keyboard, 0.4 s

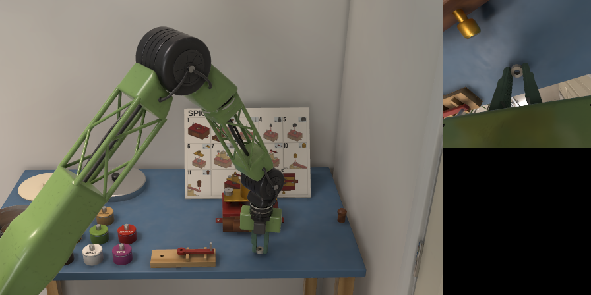R 103 995 1277, 0 100 0, 99 0 -16, 20. Base. Camera 1002, 0 46 89, 100 1 0

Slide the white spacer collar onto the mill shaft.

> a3 r82 w24 x20
